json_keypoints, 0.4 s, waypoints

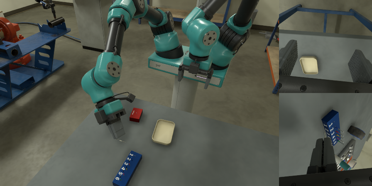R 831 -6 69, 33 63 -71, 1 75 67, 1. L 511 142 138, 0 0 -100, 0 100 0, 94. Camera 1166 261 574, -69 -38 -62, -48 88 0
{"right": {"points": [791.2, -81.0, 153.5, 830.9, -13.6, 61.9, 831.0, 1.9, 75.7]}, "left": {"points": [511.0, 142.0, 258.0, 510.9, 199.1, 138.0, 510.9, 85.1, 138.0]}}

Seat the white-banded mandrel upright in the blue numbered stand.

{"right": {"points": [796.0, -57.0, 153.5, 841.1, 14.0, 67.3, 829.4, 28.1, 75.1]}, "left": {"points": [511.0, 142.1, 257.9, 510.9, 199.1, 137.9, 510.9, 85.1, 137.9]}}
